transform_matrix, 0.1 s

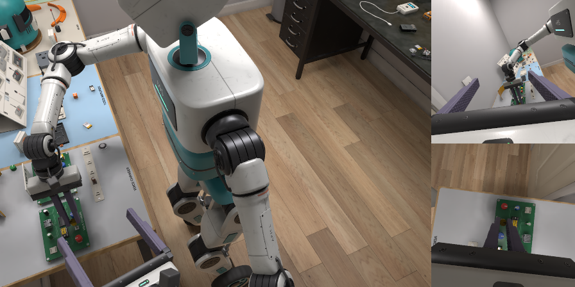R 472 46 843, 1 34 -94, 100 -1 0, 17. L 368 291 1171, 29 -95 -7, -91 -26 -32, 128. Base. Camera 294 647 1814, -26 -57 -78, -92 40 2
right matrix: 0.012 1.000 0.007 0.472 0.939 -0.013 0.342 0.046 0.342 0.003 -0.940 0.843; gripper: 0.017
left matrix: -0.284 -0.914 0.291 0.368 -0.156 -0.255 -0.954 0.291 0.946 -0.316 -0.070 1.171; gripper: 0.128
base: 0.000 0.000 0.000

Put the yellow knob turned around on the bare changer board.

right matrix: -0.007 1.000 -0.001 0.472 0.939 0.007 0.344 0.049 0.344 0.001 -0.939 0.837; gripper: 0.000
left matrix: -0.284 -0.913 0.293 0.368 -0.156 -0.257 -0.954 0.291 0.946 -0.317 -0.070 1.171
